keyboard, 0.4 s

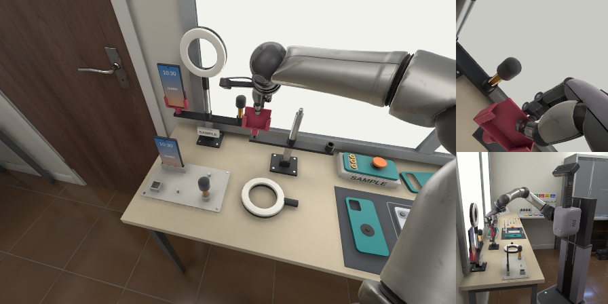R 84 349 472, 0 100 0, 23 0 97, 0, tips 13 31 104, 20 42 105, 5 42 105, -9 36 47. Base. Head -10 48. Camera 1360, 0 74 67, 100 0 0

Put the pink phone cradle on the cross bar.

> a1 w1
